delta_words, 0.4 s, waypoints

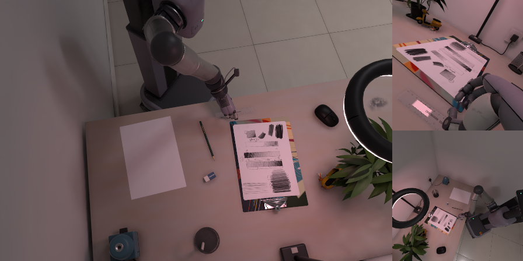R 163 1064 461, 40 92 5, 22 -4 -98, 6, tips 14 26 91, 15 53 92, 5 36 62, -9 34 55. Camera 1851, 1 94 34, 100 -1 0

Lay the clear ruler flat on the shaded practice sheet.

R right 5 down 19 away 15 tipaway 3 cw 2 tipright 4 open 1t500499500m500500500r500500499
